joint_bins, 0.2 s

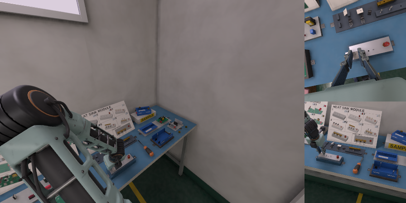R joints -13 35 -53 140 110 34 65, 403 -214 920, 43 -13 -89, -30 -95 0, 21. Torso joints 400. Base. Camera -34 55 1569, 46 -78 -42, -86 -50 0

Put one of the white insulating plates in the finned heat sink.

129 132 129 128 133 131 124 0 128 128 128 128
